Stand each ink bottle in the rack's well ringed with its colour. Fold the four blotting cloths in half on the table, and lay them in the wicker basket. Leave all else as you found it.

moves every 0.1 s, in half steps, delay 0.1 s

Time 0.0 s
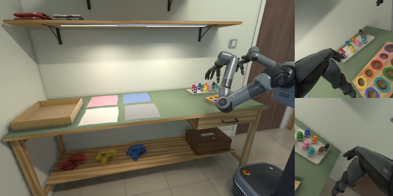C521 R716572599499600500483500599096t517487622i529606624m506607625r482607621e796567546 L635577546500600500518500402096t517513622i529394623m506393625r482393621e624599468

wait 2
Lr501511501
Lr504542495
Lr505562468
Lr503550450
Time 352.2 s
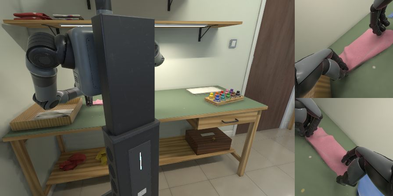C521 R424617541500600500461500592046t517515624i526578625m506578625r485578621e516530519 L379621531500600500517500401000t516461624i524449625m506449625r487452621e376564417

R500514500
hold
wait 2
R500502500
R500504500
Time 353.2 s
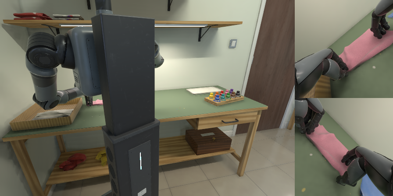C521 R424620541500600500461500592046t517515624i526578625m506578624r485578621e515532518 L379621531500600500517500402000t516461624i524448625m506449625r487452621e376564417

R500508500
R500506500
hold
R498504504i500501500
R498504506
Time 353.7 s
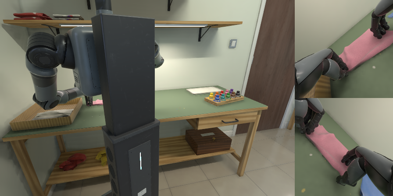C521 R424620541500600500461500592045t517515624i526577625m506577624r485578621e515532518 L379621531500600500517500401000t516461624i524448625m506449625r487452621e376564417

R496504509
R497504512m500502501
R497504512i500502500
R497504512m500503501
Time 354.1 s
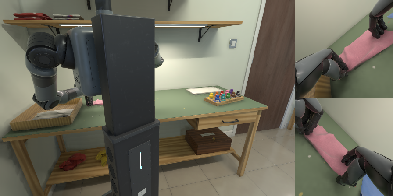C521 R423620543500600500461500592045t517515624i526577625m506577624r485578621e514532518 L379621531500600500517500402000t516461624i524448625m506449625r487452621e376564417

R497504512
R497504512i500502500
R498504510m500504501
R497504507
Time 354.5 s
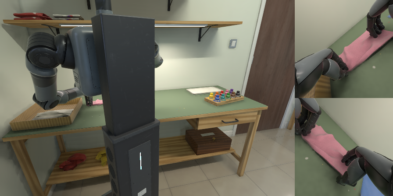C521 R422620545500600500461500592046t517515624i526578625m506577624r485578621e514532519 L379621531500600500517500402000t516461624i524448625m506449625r487452621e376564417

hold
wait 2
Rt500506499i500496500m500496500r500495500
R501504503t500506500i500495500m500495500
Rt500505500m500495500r500495500
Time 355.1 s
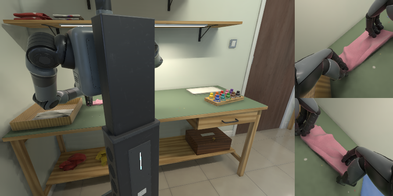C521 R422620546500600500461500592042t517518623i526577625m506576624r485576621e513532519 L379621531500600500517500402000t516461624i524448625m506449625r487452621e376564417

R501504503t500504500i500495500m500495500r500495500
R499504502t500504500i500495500m500495500r500495500
R499504502t500504500i500495500m500495500r500495500
Rt500504500i500495500m500495500r500495500
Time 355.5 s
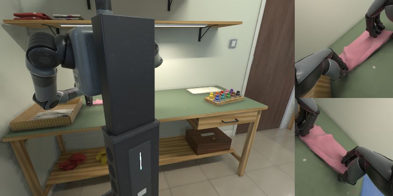C521 R421620546500600500461500592031t517524624i526572625m506570624r485569621e513532519 L379621531500600500517500402000t516461624i524448625m506449625r487452621e376564417

R501506503t500504500i500495500m500495500r500495500
Rt500504500i500495500m500495500r500495500
Rt500504500i500495500m500495500r500495500
Rt500505500i499494500m500495500r500495500
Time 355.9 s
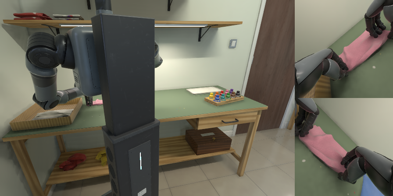C521 R421620547500600500461500592022t517528624i525567625m506564625r486563621e513532519 L379621531500600500517500402000t516461624i524448625m506449625r487452621e376564417

Rt500505500i499494500m500495500r500495500
R503504499t500505500i499493500m500495500r500495500
Rt500505500i499493499m500495500r500495500
R501506498t500506500i499492499m500495500r500495500
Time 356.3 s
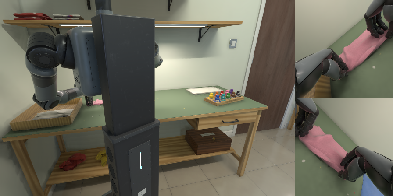C521 R421619547500600500461500592010t517533624i525562625m506558625r487557621e513532519 L379621531500600500517500402000t516461624i524448625m506449625r487452621e376564417

Rt500506500i499493500m500495500r500495500
Rt500507500i499494500m500494500r500495500
R502506501t500508499i499493499m500494499r500495500
Rt500509499i499492498m500494499
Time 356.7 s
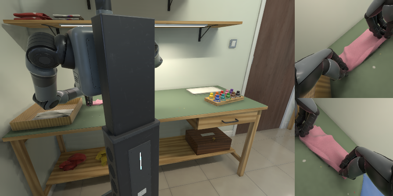C521 R421619546500600500461500592000t517537625i524555626m506553625r487551621e513532519 L379621531500600500517500402000t516461624i524448625m506449625r487452621e376564417

Rt501511497m500497499
R502504501t502523491i499487495m500494497
Rt504533485i498481492m500491495
Rt505531484i498481491m500491495
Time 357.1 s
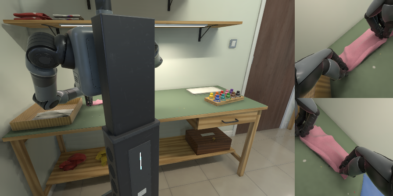C521 R421619546500600500461500592000t516545623i524550625m506549624r487548621e513532519 L379621531500600500517500401000t516461624i524448625m506449625r487452621e376564417

R501504503
hold
R502504501
hold
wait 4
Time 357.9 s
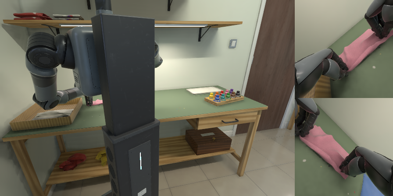C521 R421619546500600500461500592000t515546623i524551625m506549624r487548621e513532519 L379621531500600500517500402000t516461624i524448625m506449625r487452621e376564417

hold
R503506499498500499500t505524488i499483492m500494496r500501500
R504506495494500498500t503506496i500499499m500505500r499509501
R507504490493500497500t501485501i501511500m500514500r499516500
R506506485493500497500t501478502i501515500m500517501r498517500
R507506483i502516500m500514501
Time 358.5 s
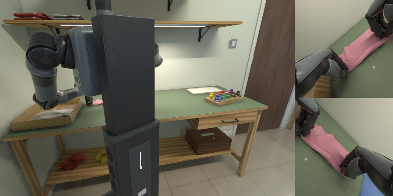C521 R422619544501600496461504592009t517535623i525560625m506562624r486562621e513532519 L379621531500600500517500402000t516461624i524448625m506449625r487452621e376564417

R505506483496500498500t500489500i501514499m500508500r499507500
R505506483i501511499m500505500
R505506483i501507499
R505506483t500499500
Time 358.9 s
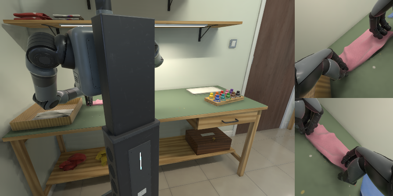C521 R423619541502600495461505592031t517525623i526574624m506571624r485569621e515532519 L379621531500600500517500401000t516461624i524448625m506449625r487452621e376564417

R507506483
R508506482i500496501m500499500
R508504482i499494501
R507504483m500498500
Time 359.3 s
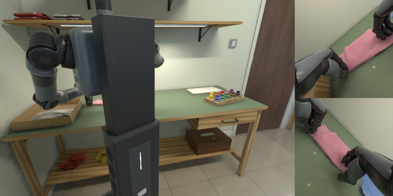C521 R424619538502600495461505592031t517524623i526573625m506571624r485569621e516532518 L379621531500600500517500402000t516461624i524448625m506449625r487452621e376564417

R506504485i500495500
R504504484
R505504487i500496500
R505504489m500499501
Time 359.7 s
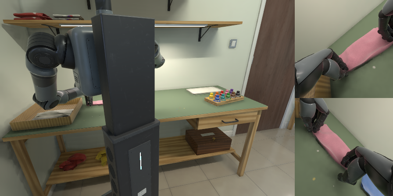C521 R425619535502600495461505592028t517524623i526569625m506569624r485569621e517532518 L379621531500600500517500402000t516461624i524448625m506449625r487452621e376564417

R504504491
hold
hold
Ri500501500m500499500
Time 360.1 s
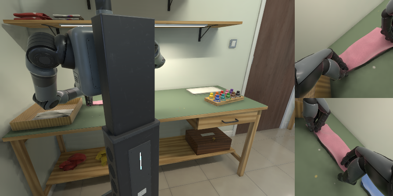C521 R426619534502600495461505592028t517524623i525568625m506569625r485569621e517532518 L379621531500600500517500402000t516461624i524448625m506449625r487452621e376564417

Ri500502500
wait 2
R500504500i500501500
R498504504500500500500
R500506506502500501500i500501500m500499499
R499504508504502502500
R498504510m500501500
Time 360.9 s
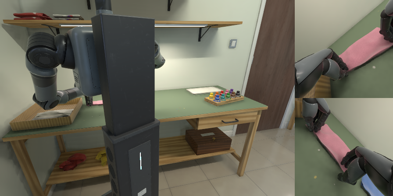C521 R425619535501600497461503592027t517524623i525568624m506568624r485569621e517533517 L379621531500600500517500402000t516461624i524448625m506449625r487452621e376564417

R497504512502500501500i500503500
R498504510502500501500i500503501m500502501
R498504510502500501500i500503501
R498504510i500503501
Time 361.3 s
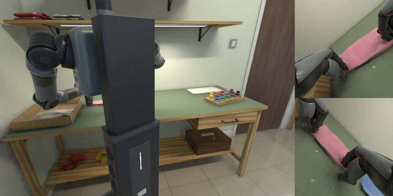C521 R425620537500600499461501592027t517524623i525568624m506568624r485569621e517533517 L379621531500600500517500402000t516461624i524448625m506449625r487452621e376564417

Rm500502501
Ri500504501
hold
Rm500503501
Ri500504501
R498504504t500505500i500496500m500496500r501494500
Ri500495500
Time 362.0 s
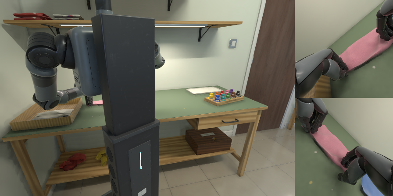C521 R424619538500600499461501592026t517525623i525568625m506568625r486568621e517533517 L379621531500600500517500402000t516461624i524448625m506449625r487452621e376564417

R498504506t500505500i499494500m500495500r501494500
R500504506t500504500i499494500m500495500r501494500
R500504504t500504500i499494500m500495500r501494500
R500504504t500504500i499494500m500495500r501494500
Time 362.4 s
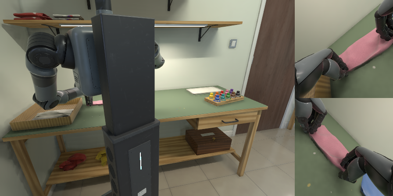C521 R424619539500600499461501592013t517531623i525561625m506561625r486560621e516533517 L379621531500600500517500402000t516461624i524448625m506449625r487452621e376564417

R498504506t500504500i499493499m500495500r501494499
R498504506t500504500i499493499m500495500r501494499
R498504504t500504500i499494500m500495500r501494500
R498504504t500504500i500495500m500495500
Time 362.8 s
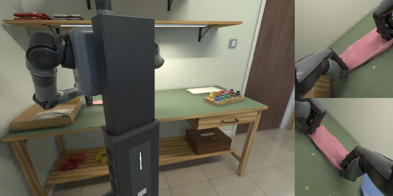C521 R423619540500600499461501592002t517536624i524554625m506555625r487552621e516533518 L379621531500600500517500402000t516461624i524448625m506449625r487452621e376564417

R500504504t500505500i499494499m500495500r500495500
R500504504t500506500m500495500
R500504504t500502500m500494500
R500506504t502515496i499491497m500495498
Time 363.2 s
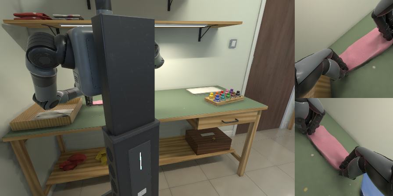C521 R423619541500600499461501592000t516535625i524551625m506551626r487547621e516533518 L379621531500600500517500402000t516461624i524448625m506449625r487452621e376564417

R500506504t503527489i499484493m500492495
R501504503t505536483i498479490m500490494
hold
hold
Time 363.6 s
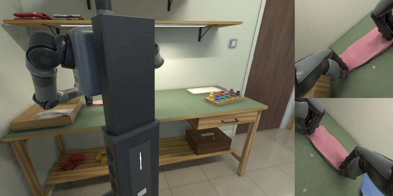C521 R423619541501600499461501592000t515538624i524551625m506551625r487547621e516533518 L379621531500600500517500402000t516461624i524448625m506449625r487452621e376564417

hold
hold
R499504502
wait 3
R501500503 L500500500
R499496502502500501500 L500496500499500497500
R499490502 L500490500
R500482500 L500480500
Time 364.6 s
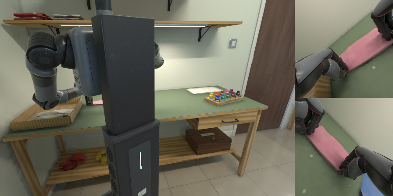C521 R423619541500600499461501592000t515538624i524550625m506551625r487547621e516533518 L379620531501600500517500402000t516460624i524448625m506449625r487452621e376564417

R500472500500498500500 L500472500499498502500
R498464499 L500464500
R498458499 L500458500
R500452500 L500452500
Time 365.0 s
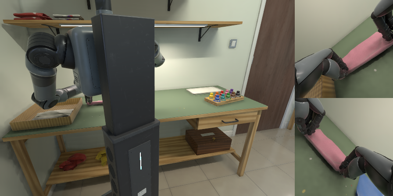C521 R423611541500600500460501592000t514538624i524550625m506551625r487547621e518529519 L379613531500600500518500402000t516460624i524448625m506449625r487452621e375563417

R500444500 L500444500
R497436501e509464508 L500436500
R496432498e509460508 L498430499
R496428498e508464506 L496428498
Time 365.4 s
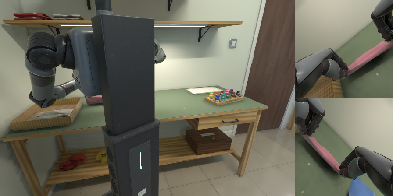C521 R423598541500600499460500592000t514538624i524550625m506551625r487547621e520522520 L378600531500600500519500402000t516460624i524448625m506449625r487452621e372561418

R496426498e507462505 L496426498
R496426498 L496424500
R494424500 L496426500
R492426499 L492428499
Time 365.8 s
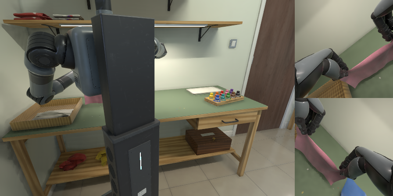C521 R422582541500600500460500592000t514538624i524550625m506551625r487547621e521515521 L377583531500600500519500402000t516460624i524448625m506449625r487452621e369557420

R479432498 L480432496
R465440496 L465438496500502500500
R447458493e453492515 L448458493
R432476491e435504516 L434476492500500500500
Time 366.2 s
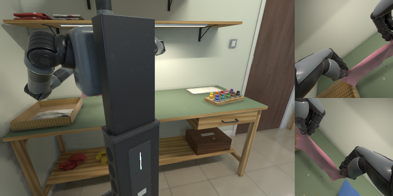C521 R415569540500600499460501592000t514538624i524550625m506551625r487547621e516511523 L370571530500600500518500402000t516460624i524448625m506449625r487452621e364552421

R426490490e429510513 L426492490
R424498490502498501500e424514509 L424498490
R426502490e424516505 L426500490
R429502489e426512501 L428500491
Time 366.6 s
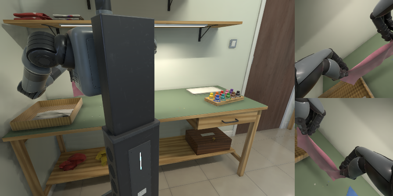C521 R398568537500600500460501591000t514538624i524550625m506551625r487547621e500514525 L354570527500600500518500402000t516460624i524448625m506449625r487452621e360550419

R427500489 L426500490500498500500
R426500490 L426502490
R426500490 L426502490
R427502489 L428500491
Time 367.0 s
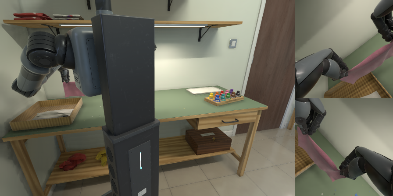C521 R383568535501600500459501591000t514538624i524550625m506551625r487547621e484516523 L338570525501600499519499402000t516460624i524448625m506449625r487452621e356547417

R427502489 L426500490502498501500
R427502489502498501500e429496479 L427502489
R426502490 L426502490
R428502491 L428504491
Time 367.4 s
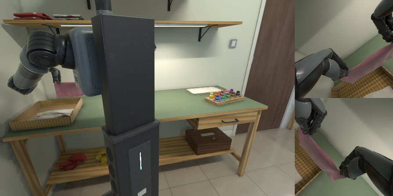C521 R366569533501600500459500591000t514538624i524550625m506551625r487547621e468516518 L322571523500600500520500402000t516460624i524448625m506449625r487452621e353543417

R428508491 L428508491
R430512492 L429512494
R435518494 L433518493
R441522497 L441522495
